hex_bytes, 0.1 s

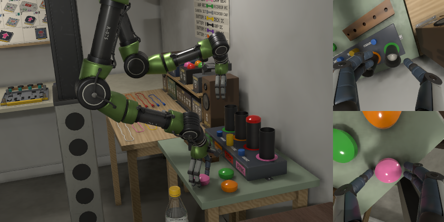R 85 692 1370, 0 100 0, -53 0 -85, 67, tips 0 -43 145, 12 41 146, -12 41 147. L 214 486 1759, -1 100 -2, 28 2 96, 67, tips 0 43 146, 12 -41 146, -12 -41 146. Base. Camera 713, -2 30 95, 100 6 0

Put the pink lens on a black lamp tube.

7FB7FF8098008008008C280080080080080080080080080080080080080080080078B800800800800800800800800800800800800
